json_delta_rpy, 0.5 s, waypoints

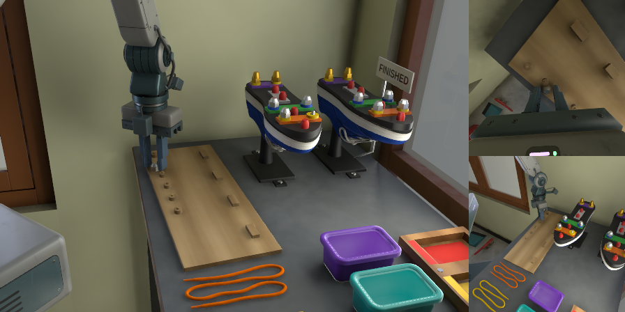R 533 64 786, 1 -1 -100, 18 -98 1, 24. Base. Camera -107 -527 1229, 76 47 -44, 54 -84 3

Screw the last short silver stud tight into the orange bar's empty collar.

{"arm": {"position": {"x": -0.1, "y": -0.3, "z": -3.7}, "rotation": {"roll": 0.5, "pitch": -0.1, "yaw": -0.4}, "grip": 0.00}, "base": {"forward": 0.0, "left": 0.0, "turn_left": 0.1}}
